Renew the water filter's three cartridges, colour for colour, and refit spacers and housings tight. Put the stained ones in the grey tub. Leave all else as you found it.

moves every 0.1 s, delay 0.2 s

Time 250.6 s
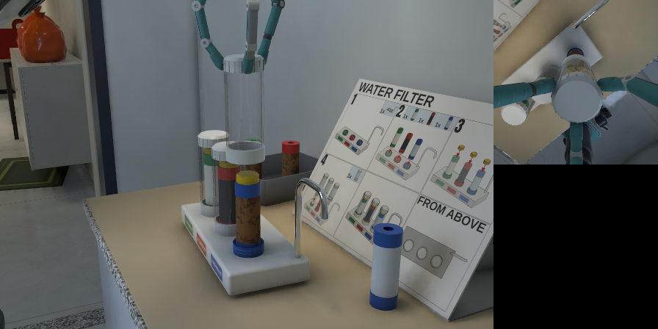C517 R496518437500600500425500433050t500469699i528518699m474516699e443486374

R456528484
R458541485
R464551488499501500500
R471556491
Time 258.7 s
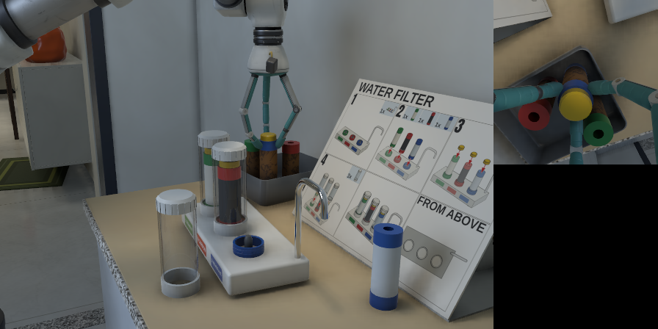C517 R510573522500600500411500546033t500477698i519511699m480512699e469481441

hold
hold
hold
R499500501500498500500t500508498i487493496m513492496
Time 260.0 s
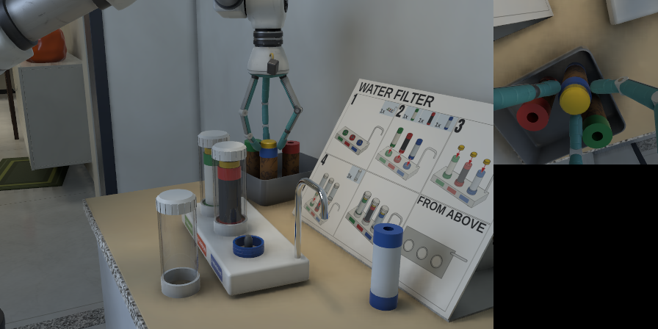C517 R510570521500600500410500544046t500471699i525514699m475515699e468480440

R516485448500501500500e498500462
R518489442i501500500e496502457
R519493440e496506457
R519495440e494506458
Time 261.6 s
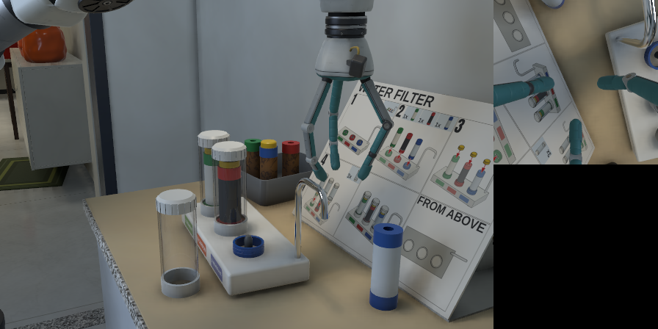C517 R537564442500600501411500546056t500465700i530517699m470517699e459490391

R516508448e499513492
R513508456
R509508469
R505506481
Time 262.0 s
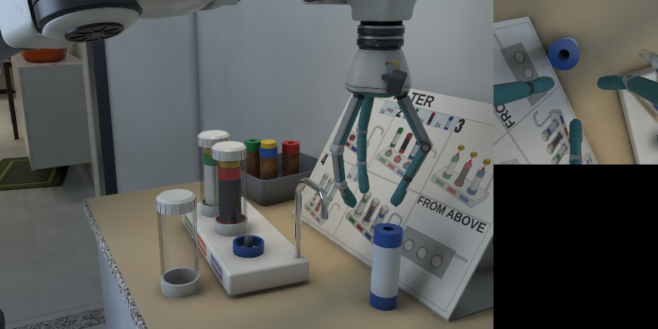C517 R543566424500600501412499547056t500465700i530517699m470517699e458495387

R501503491
hold
hold
hold
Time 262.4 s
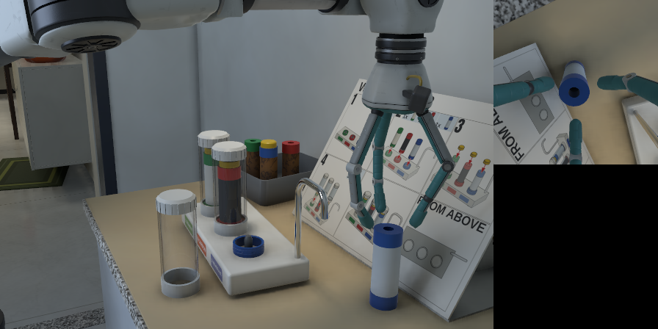C517 R546569415500600500412500547056t500465700i530517699m470517699e458497386

R499506502t500503500i498499500m502499500
R500513503t500505500i496498500m504498500
R500517503t500505500i496498500
R500513502t500505500i496498500m504498500
R499507501t500505500i496498500m504498500
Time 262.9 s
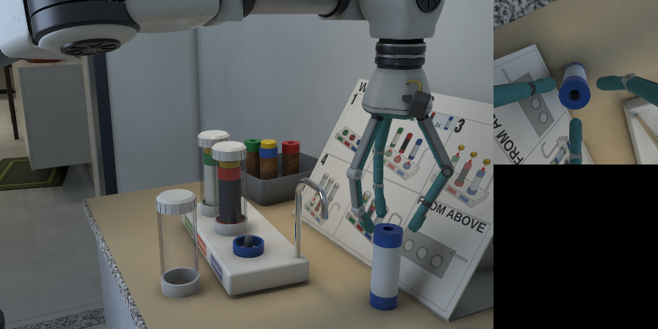C517 R546572415500600500412500547052t500468700i528516699m472516699e458498386

R498503501t500505500i496498500m504498500
R498501501t500505500i496498500m503498500
Rt500505500i496497500m503498500
Rt500501500i496497500m503498500
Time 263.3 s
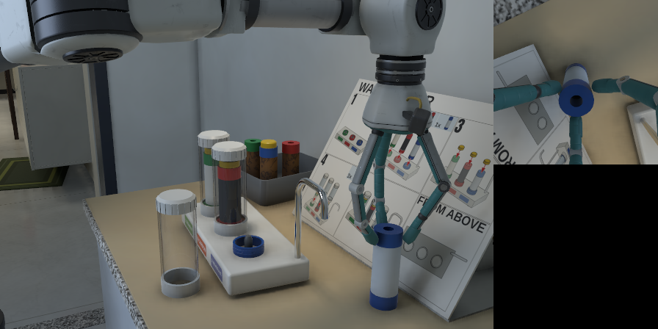C517 R547576415500600500412500547038t500476700i523513699m478513699e459500386

R498497501t500502499i498499499m501499500
R498490501t500510497i489494496m510494497
R498481501t500518494i480488492m520489493e500493504
R499466506500501499500t500521493i474484490m526485490e501487508
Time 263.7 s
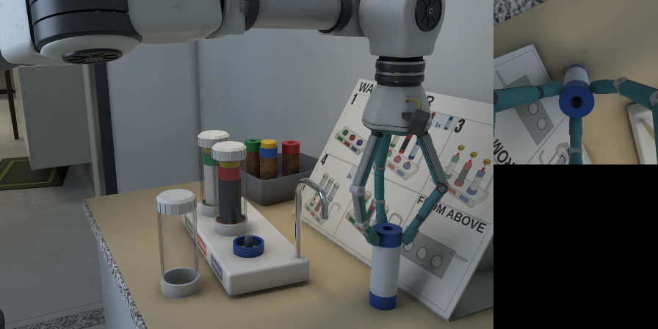C517 R547576415500600500412500547035t500477699i521513700m479512699e459500386

R498455512500502499500e504482513
R497451526500504500500e505481519
R495454539500505500500e508480524
R491461550499506500500e508481526
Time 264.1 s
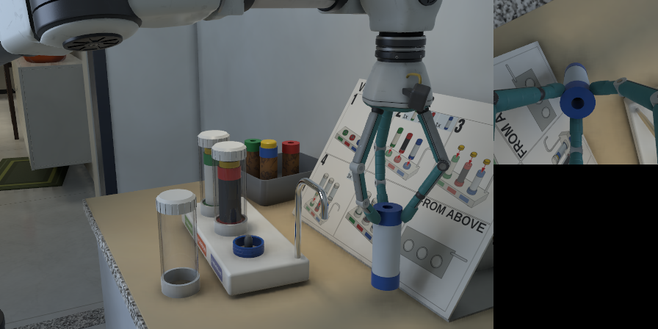C517 R547565418501600500413500548032t500480698i520512699m480512699e458494388

R487468556499506500500e506483524
R478476557500507500500e503485517
R469483554501507500500e500487509
R458490544501507500500e492490495
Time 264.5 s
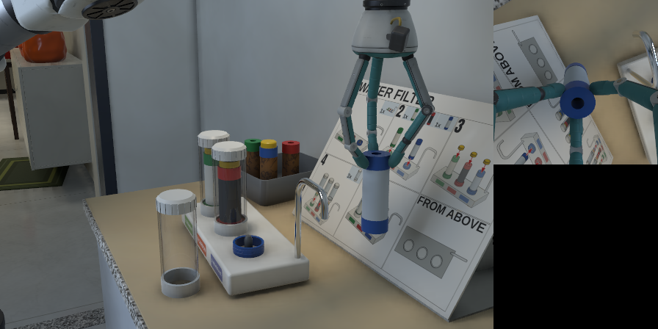C517 R544552435501600499416501555032t500480698i520512699m480512699e460486396

R449497532500508500500
R441503515500508501500
R438507500501507501500e477507461
R439510486501506501500e472513454
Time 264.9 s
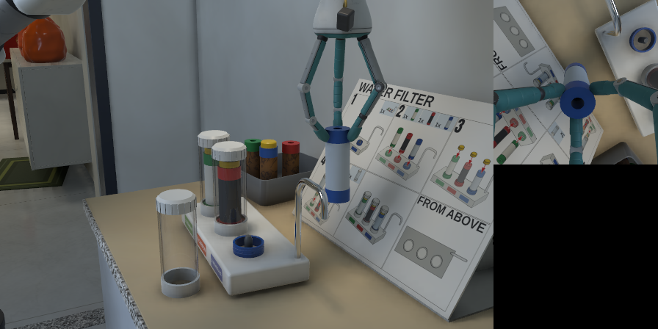C517 R529549450501600499422501562032t500480698i520512699m480512699e455483391

R442512477501506501500e470519453
R450514475500505501500e472522458
R459513476500504501500
R471511482
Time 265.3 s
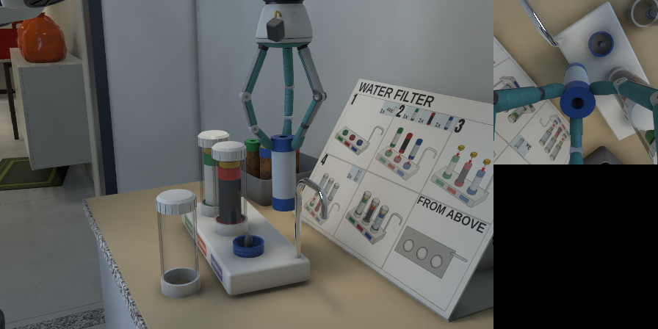C517 R509553445501600500427501568032t500480698i520512699m480512699e445489375

R482508488
R491505495
hold
hold
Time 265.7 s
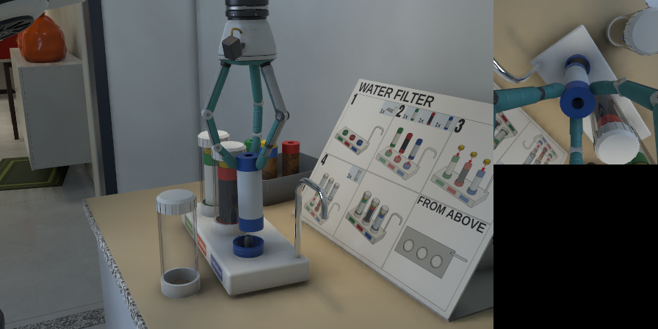C517 R499557438501600500429500570032t500480698i520512699m480512699e440494368

Rt500518494m525484489
R499498501500501500500
hold
hold
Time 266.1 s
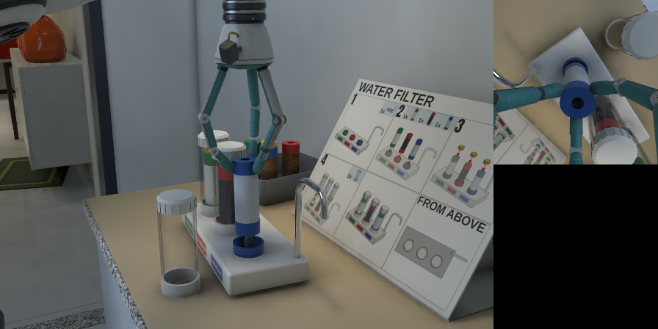C517 R499558438500600500429500570032t500480698i520512699m480512699e440494368

R499501500
R499504500
R499509500
R499512500
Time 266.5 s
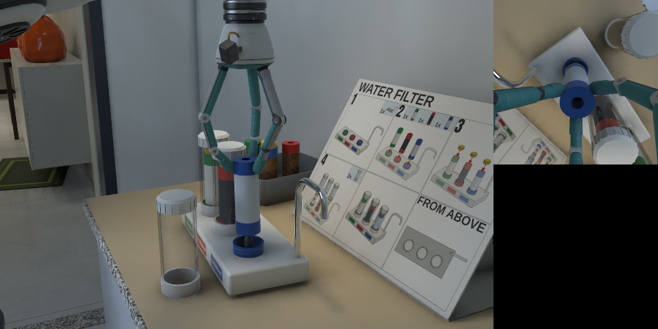C517 R499558438500600500429500571032t500480698i520512699m480512699e440495368

R498514500
R498514500
R498512500e501513496
R498508500e501511497
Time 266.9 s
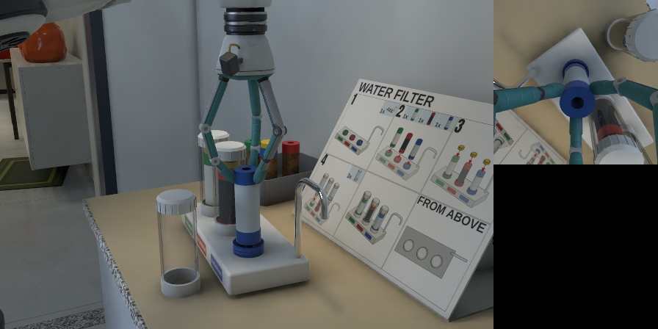C517 R499563438500600500429500571032t500480698i520512699m480512699e440497367

Ri474486490m525485490e501508498
hold
R498499501
hold
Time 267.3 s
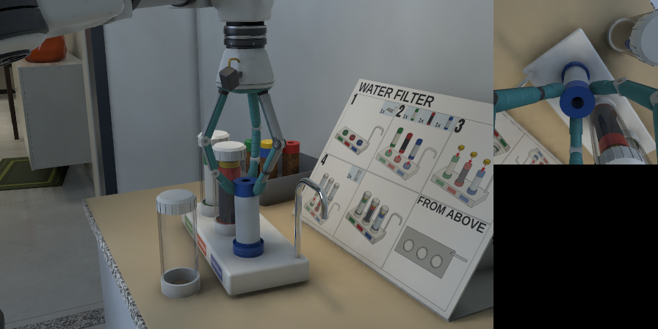C517 R499566437500600500429500571032t500480698i520512699m480512699e441499367

hold
R499499501500499500500t500514496i480489493m519488493
R499499501500498500500t500505499i493496498m507496498
R499498501500497500500t500499500i501500500m499500500
R499496500t500499500i501501500m499501500
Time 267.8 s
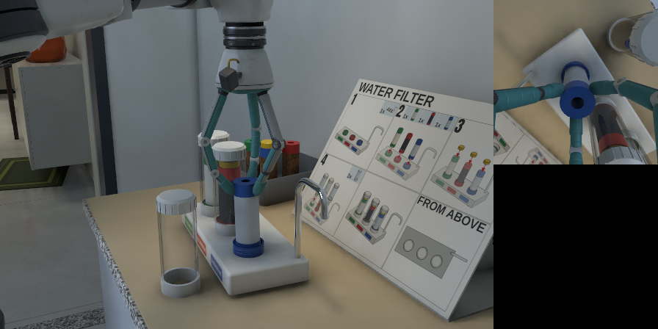C517 R499566438500600500429500570032t500479699i520512699m480512699e441500367

R498490500t500499500i501501500m499501500
R498481501t500498500i502501500m499501500
R499466505t500493500i505502500m496502500
R500455511500498500500t500492500i505503500m494503500
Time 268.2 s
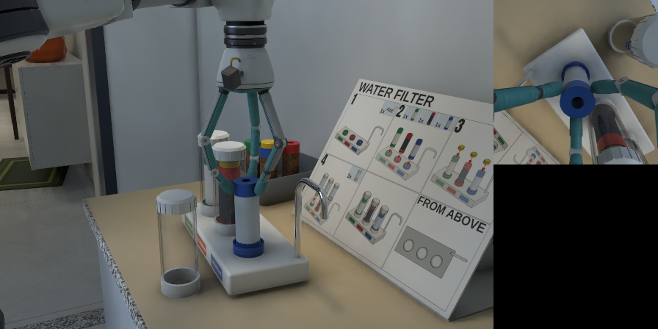C517 R499565437500600500427500569037t500477699i522514699m478513699e441499367

R502453523499497500500m496502500
R503459536499496500500t500497500e514468528
R505471550500496500500i501500500e519467536
R506482559500496500500m499500500e522469542
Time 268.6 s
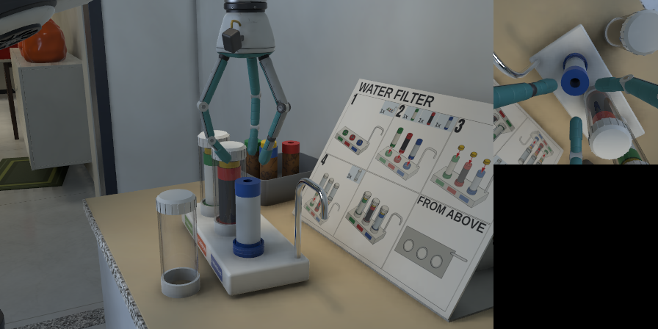C517 R500550442500600500426500567050t500469699i527516699m473516699e444491373

R507493563500495500500e525477545
R507501564500495500500e526483547
R507507564500494499500e525488547
R507510564501494499500e524492548
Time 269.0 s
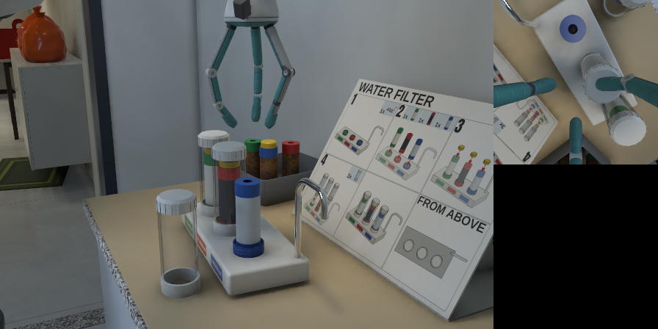C517 R502545462500600499422500563052t500468699i528516699m472516699e452480390

R507513563501494499500e524497549
R507515562501494500500e522499550
R507518562501494500500e521502552
R507520561501495500500e519505552
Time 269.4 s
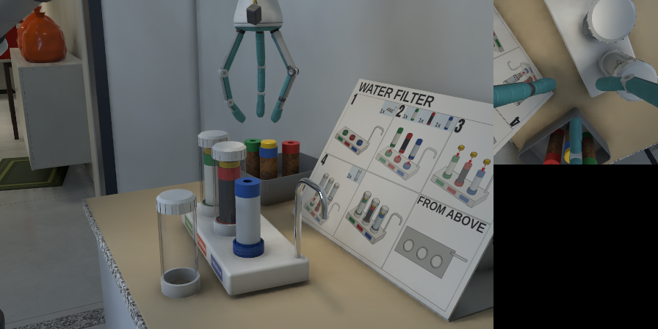C517 R505549485500600499418501557052t500468699i528516699m472516699e461477408

R507522560501495499500e518509552
R506524557501495499500e516512550
R505524551500496499500e513514545
R504522542500497499500e510514538
